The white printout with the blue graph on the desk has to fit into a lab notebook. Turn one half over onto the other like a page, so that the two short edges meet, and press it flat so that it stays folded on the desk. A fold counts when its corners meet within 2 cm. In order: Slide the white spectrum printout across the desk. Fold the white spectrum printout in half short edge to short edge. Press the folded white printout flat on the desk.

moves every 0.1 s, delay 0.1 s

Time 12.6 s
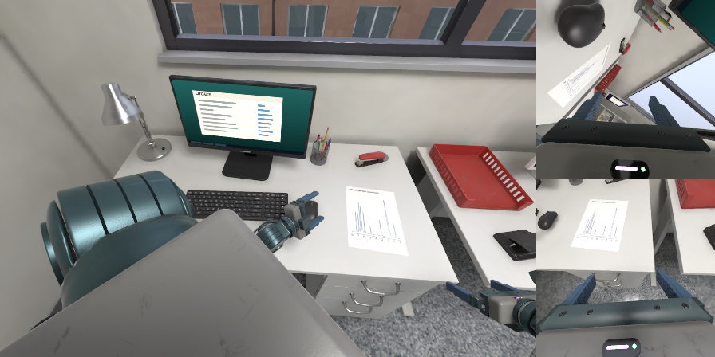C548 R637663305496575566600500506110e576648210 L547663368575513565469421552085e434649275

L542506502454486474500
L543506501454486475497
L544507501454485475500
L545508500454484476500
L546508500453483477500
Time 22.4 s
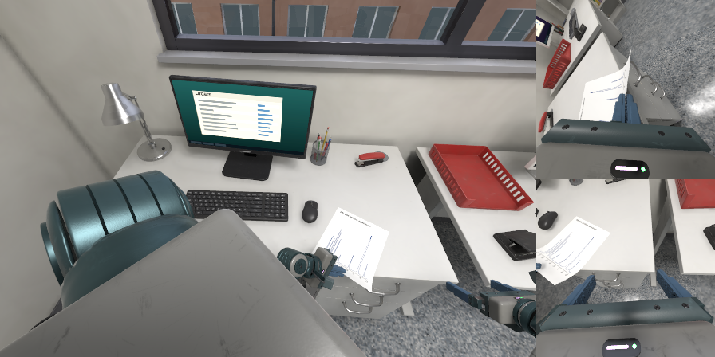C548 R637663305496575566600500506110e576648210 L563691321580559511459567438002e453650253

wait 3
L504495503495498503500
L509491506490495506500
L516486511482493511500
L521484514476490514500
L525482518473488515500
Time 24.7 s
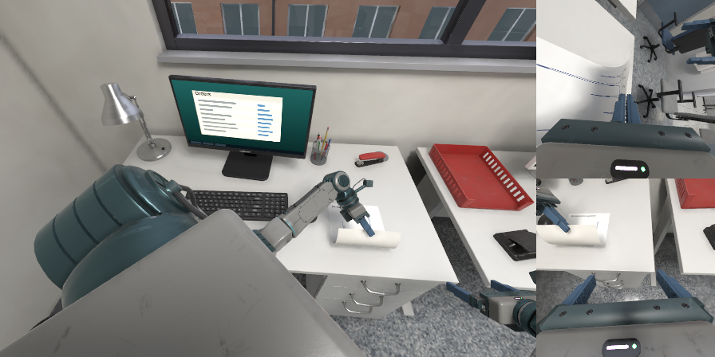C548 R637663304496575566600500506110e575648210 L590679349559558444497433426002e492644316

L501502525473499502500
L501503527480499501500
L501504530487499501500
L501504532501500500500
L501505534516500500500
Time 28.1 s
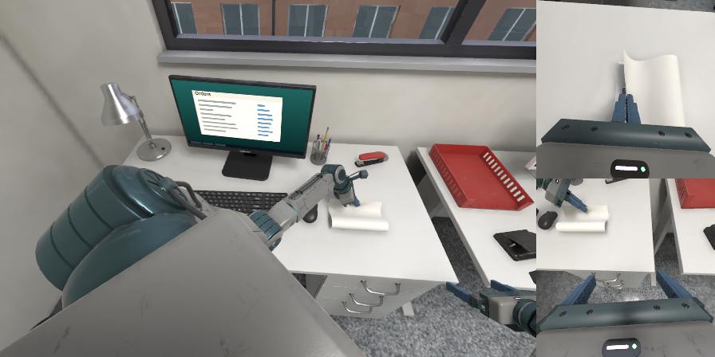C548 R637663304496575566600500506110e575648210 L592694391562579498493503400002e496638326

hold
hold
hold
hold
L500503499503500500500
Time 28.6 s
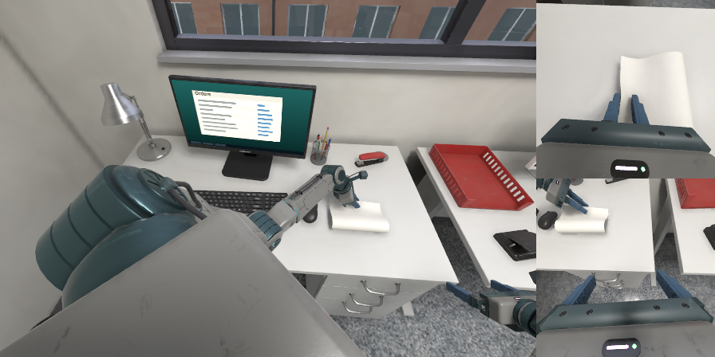C548 R637663304496575566600500506110e575648210 L592694391562579500493505400020e496638326

L500507499506500500500
L499511499508500499500
L499510499509500499500
L499508498507500499500
L500506498505499499500
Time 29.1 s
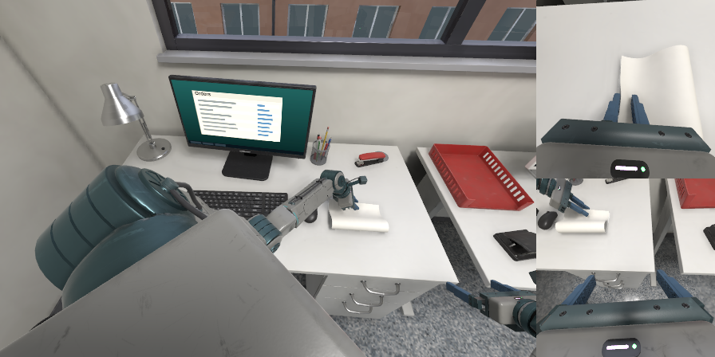C548 R637663304496575566600500506110e575648210 L591698391562578506493514401020e496640323

L500504499
L500502499501500500526
hold
hold
L499499500
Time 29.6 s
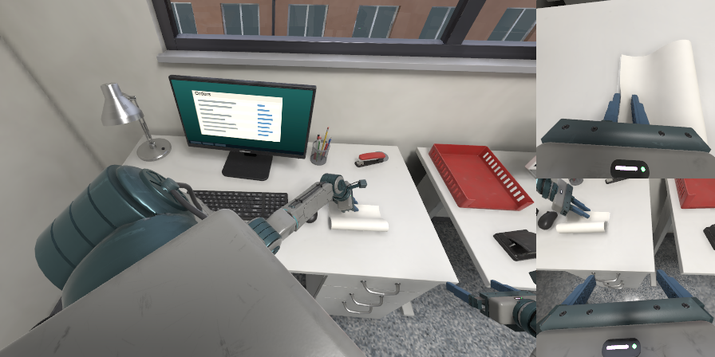C548 R637663304496575566600500506110e575648210 L592700391563577509493517402029e495641322

hold
hold
L499501499501500500500
L499501499505500500500
L499501498509500500500
L498502498509500500500
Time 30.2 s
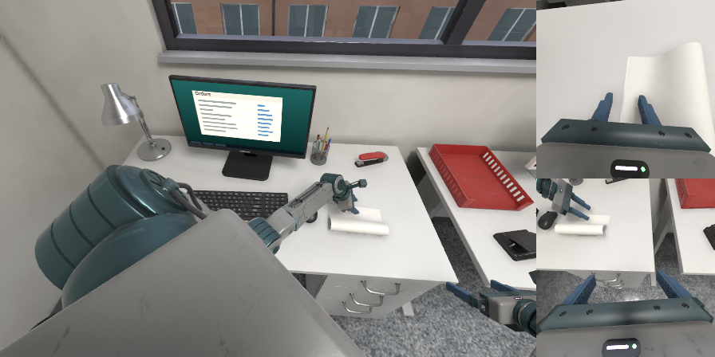C548 R637663304496575566600500506110e575648210 L592699391563577510493518402045e495641322

hold
hold
hold
L499504499501500501467
hold
hold
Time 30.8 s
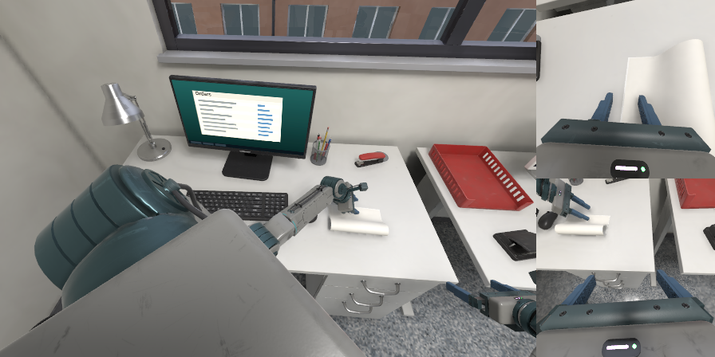C548 R637663305496575566600500506110e575648210 L592699391563576515493525404045e494642319

hold
L499502500500500500500
hold
L499500500499500500500
L499501500494500501500
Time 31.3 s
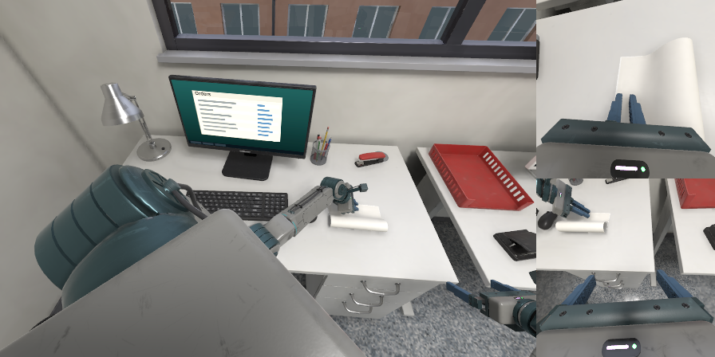C548 R637663304496575566600500506110e575648210 L592700391563576516493526404012e494643318

L499503501489500501500
L499504501484500502500
L499504501483500502500
L499503501482500502500
L499503500483500502516
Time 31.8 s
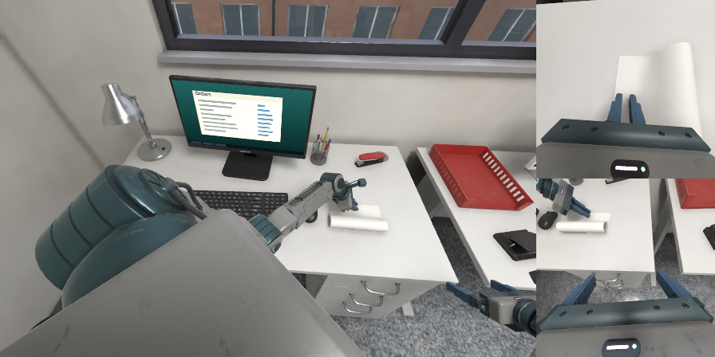C548 R637663304496575566600500506110e575649210 L592700391562578504493511401012e497639324

L499502500487500502500
L499502499493500501538
L498502496
L498502491499500501540
L497502487499500501540
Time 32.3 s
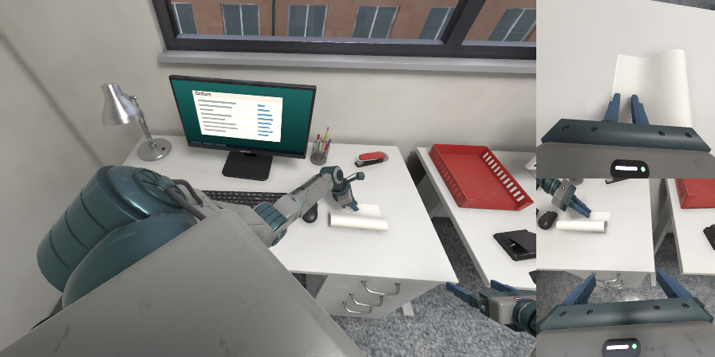C548 R637663304496575566600500506110e575648210 L592700391562578492493495400030e500635330

L497503484499500501540
L497503483499500500524
L497503483499500501520
L497503482499500501500
L497502482
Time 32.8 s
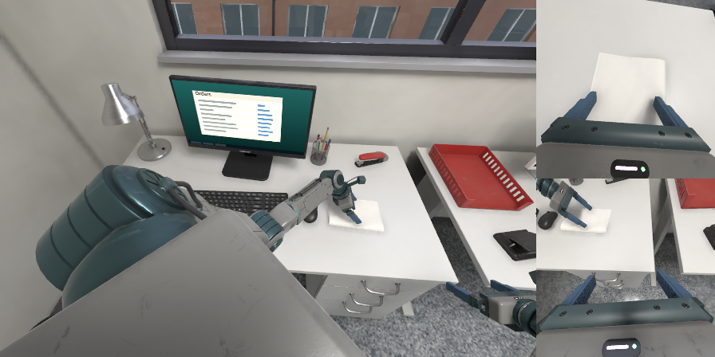C548 R637663305496575566600500506110e575648210 L592700386562578492493496400110e497638325

L498502482
L498502484
L498502488499500500500
L498503493500500500500
L499504496502500500500
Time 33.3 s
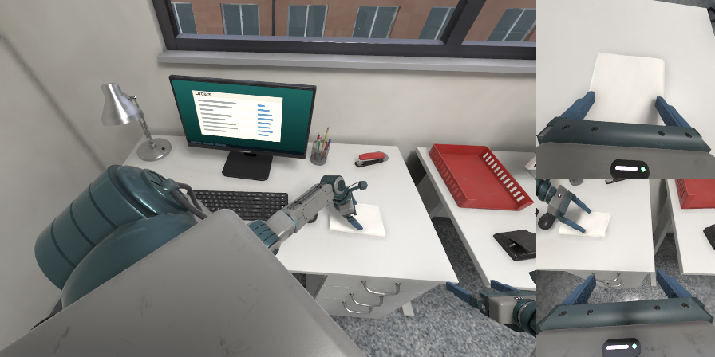C548 R637663304496575566600500506110e575648210 L591700380561579493493496400110e495642320

L499504497503500500500
L499504497503500500500
L499503498502500500500
hold
hold
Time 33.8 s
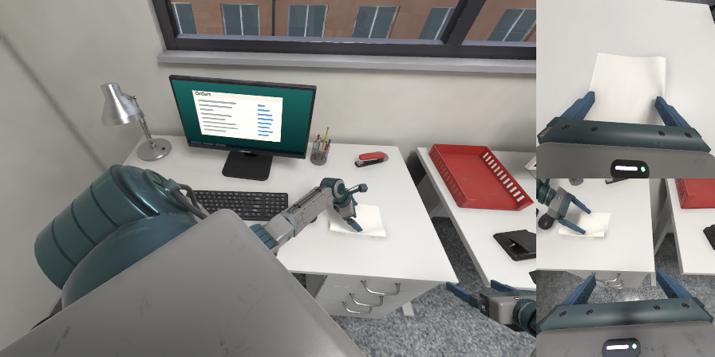C548 R637663304496575566600500506110e575648210 L591700380562578496493501400109e494643318

hold
hold
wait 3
L499494498502503501500
L499485497503507502496
L501477493506516504500
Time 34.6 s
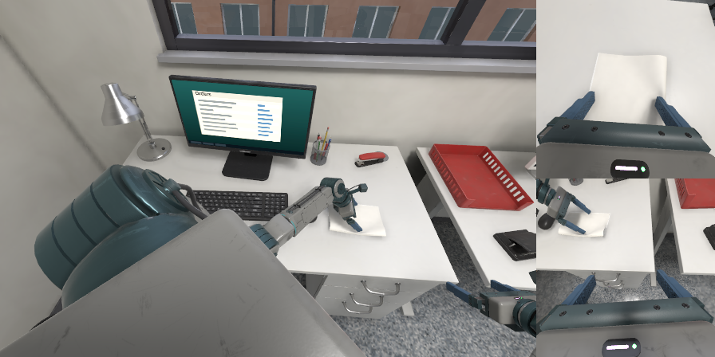C548 R637663304496575566600500506110e575648210 L591700379562579495491501400110e494643318

L503474488508525506488
L505478482510535509500
L507484479511541510492
L508490477512544511500
L507493477513545511500
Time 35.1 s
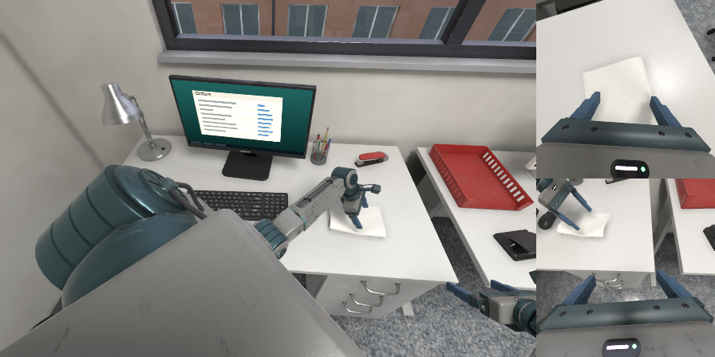C548 R637663304496575566600500506110e575648210 L593692373548586482451510413090e500640320

L506496478513545511500
L505500480513545511500
L505503481512546511500
L506505482512545511500
L505507483512544511500
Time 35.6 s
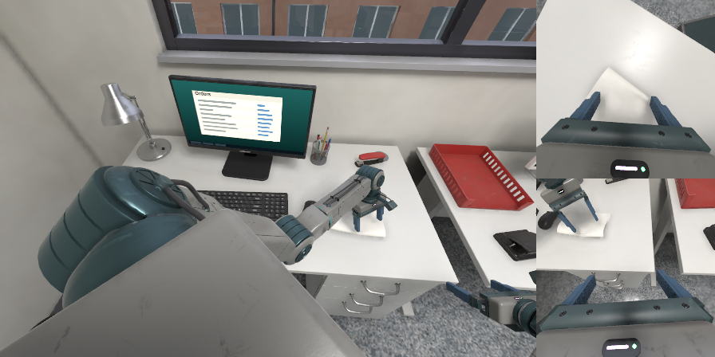C548 R637663304496575566600500506110e575649210 L596692365519595477407510463090e515633319

L505509485511540510500
L503515489508528507500
L501519494505515504500
L499521498
L499518500
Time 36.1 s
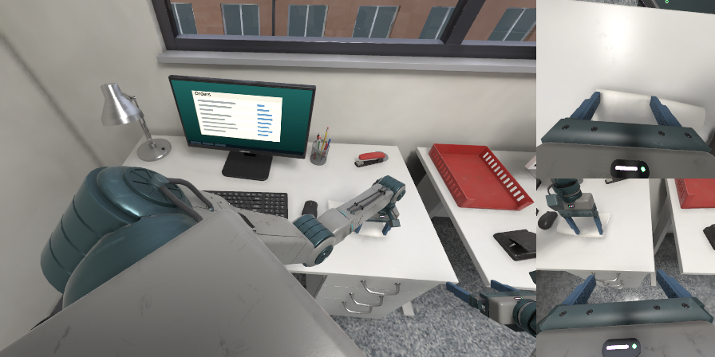C548 R637663304496575566600500506110e575649210 L597697361499599484400500506090e526627316

L499512500
L499504500
L498491499
L496482499
L485478501
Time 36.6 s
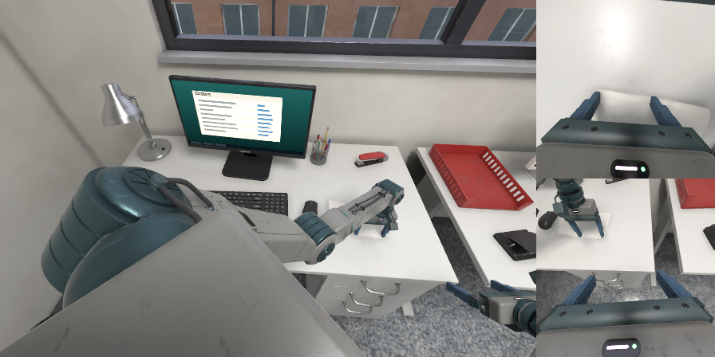C548 R637663304496575566600500506110e575649210 L598701361499599485400500507090e527626317

L472483502
L468497502
L474509501
L485517501
L493519500
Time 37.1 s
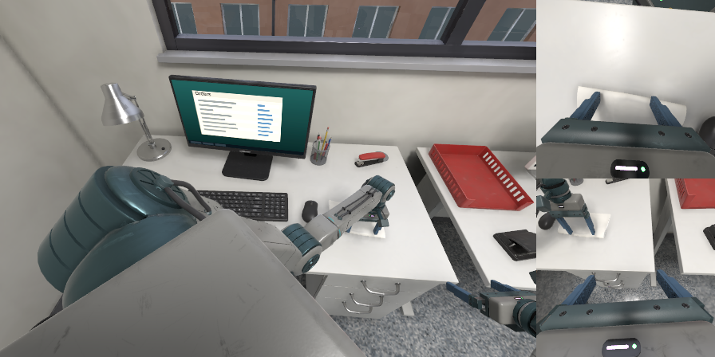C548 R637663304496575566600500506110e575649210 L589698361499599485400500507090e519633313

L498513500
L499504500
L498492499
L496482499
L485478501
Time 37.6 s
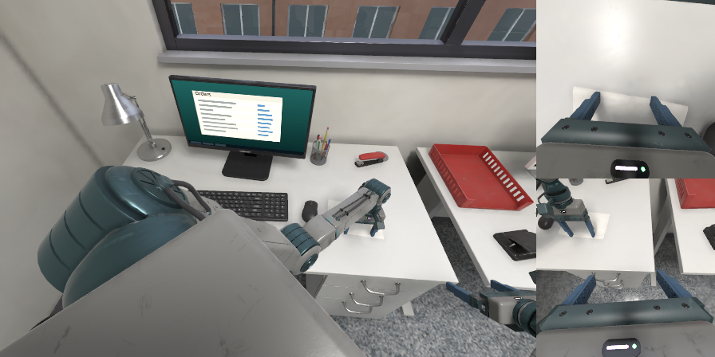C548 R637663304496575566600500506110e575648210 L587701361499599485400500507090e518634314

L473482502
L468497502
L474509502
L485518501
L494519500
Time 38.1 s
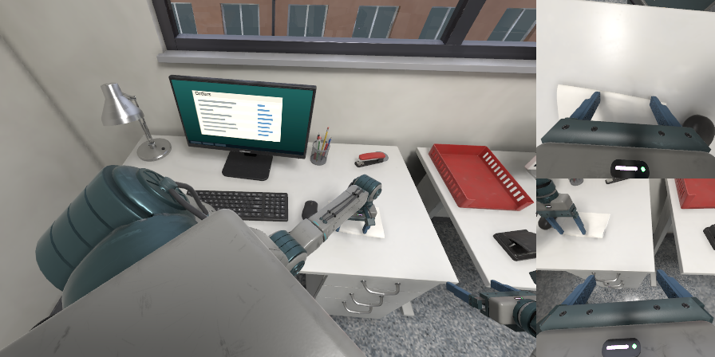C548 R637663304496575566600500506110e575649210 L579698362499599485400500507090e511639312

L498513500
hold
hold
hold
hold
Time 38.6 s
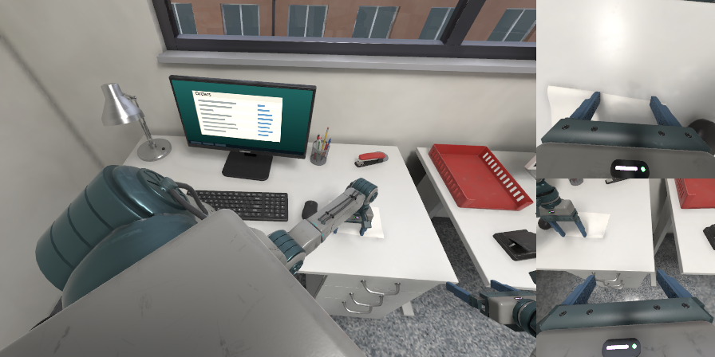C548 R637663305496575566600500506110e575648210 L578702362499599485400500507090e510639312

L499492499
L498480498500500499503
L494465495503500495500
L488455490507499490507
L480454482512498484500
L474455477515498480505
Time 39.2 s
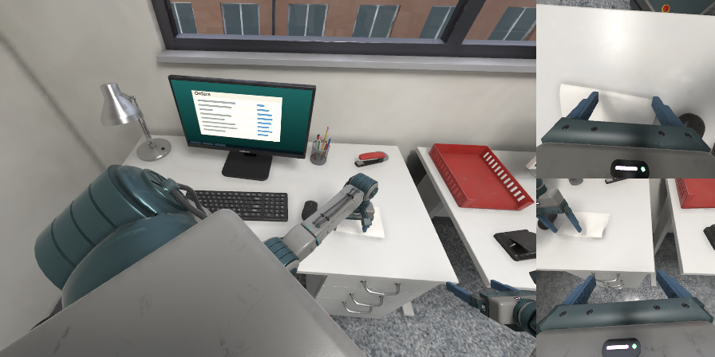C548 R637663304496575566600500506110e575648209 L575691360505599489400506507097e506642308

L470457474516498478500
L468457472515498479505
L464459469513498482500
L462461467510498486503
L465469470506498490500
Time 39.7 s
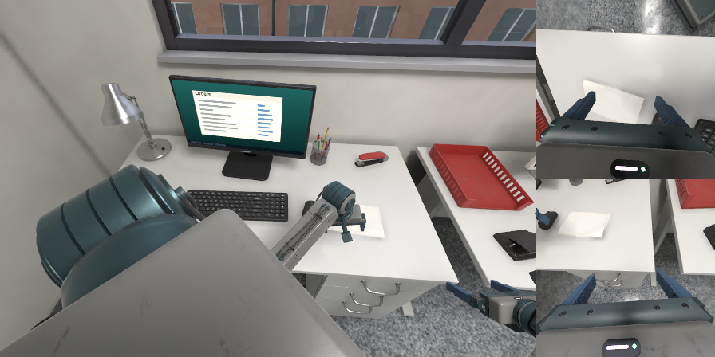C548 R637663304496575566600500506110e575648210 L564674349533594511406532508110e485652287

L471477475504498494500
L482488484
L491494492
hold
hold
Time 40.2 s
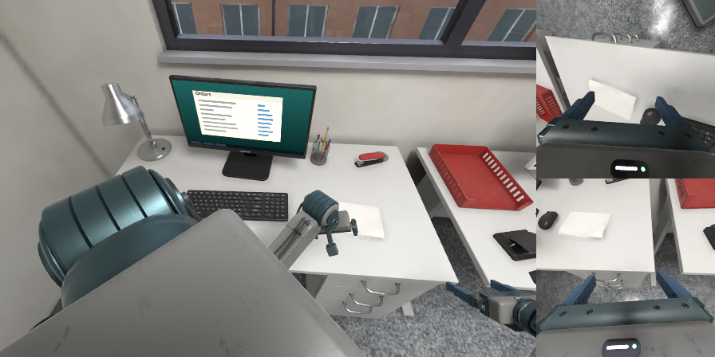C548 R637663305496575566600500506110e576648210 L555667342539591516408538508110e475654275

hold
hold
hold
L499499499
hold
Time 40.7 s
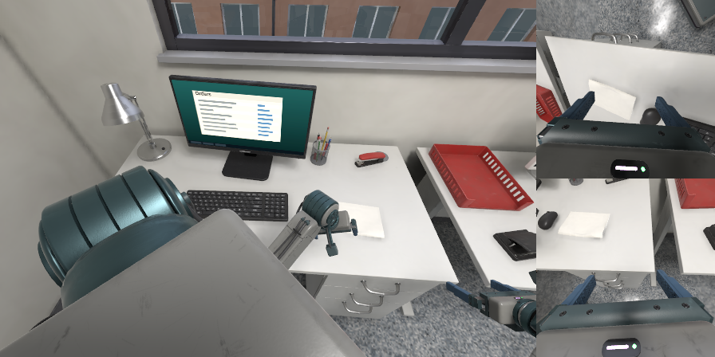C548 R637663305496575566600500506110e575648210 L555667341539591516408538508110e474654275

hold
hold
hold
hold
hold
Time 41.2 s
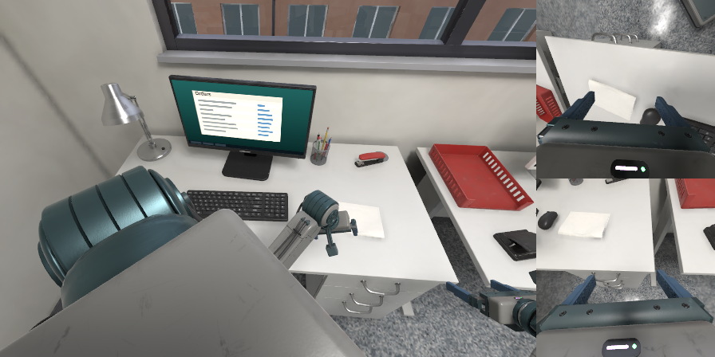C548 R637663304496575566600500506110e575648210 L555667341539591516408538508110e474654275

done
